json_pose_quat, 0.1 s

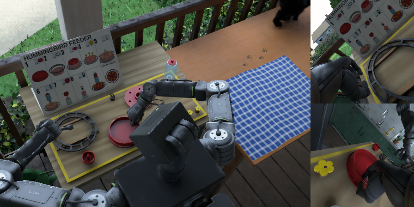R 473 -145 23, 0 0 -100, -24 97 0, 0, tips 15 31 90, 16 43 92, 6 38 53, -8 35 47, -18 35 43. L 570 215 76, 0 0 -100, -100 0 0, 9, tips 15 -24 91, 14 -55 91, 6 -37 62, -8 -33 56, -18 -33 50. Base. Camera -196 277 1281, 47 -36 -81, -51 -85 8
{"right": {"position": [0.473, -0.145, 0.023], "rotation": [0.002, -0.121, 0.993, 0.000], "gripper": 0.000, "thumb": [0.015, 0.031, 0.090], "index": [0.016, 0.043, 0.092], "middle": [0.006, 0.038, 0.053], "ring": [-0.008, 0.035, 0.047], "little": [-0.018, 0.035, 0.043]}, "left": {"position": [0.570, 0.215, 0.076], "rotation": [0.001, 0.705, -0.709, 0.000], "gripper": 0.009, "thumb": [0.015, -0.024, 0.091], "index": [0.014, -0.055, 0.091], "middle": [0.006, -0.037, 0.062], "ring": [-0.008, -0.033, 0.056], "little": [-0.018, -0.033, 0.050]}, "base": [0.000, 0.000, 0.000]}

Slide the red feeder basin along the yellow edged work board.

{"right": {"position": [0.474, -0.145, 0.022], "rotation": [0.002, -0.121, 0.993, -0.001], "thumb": [0.015, 0.038, 0.086], "index": [0.017, 0.036, 0.087], "little": [-0.018, 0.036, 0.043]}, "left": {"position": [0.570, 0.214, 0.072], "index": [0.014, -0.055, 0.092], "middle": [0.005, -0.036, 0.062], "ring": [-0.008, -0.033, 0.055]}}
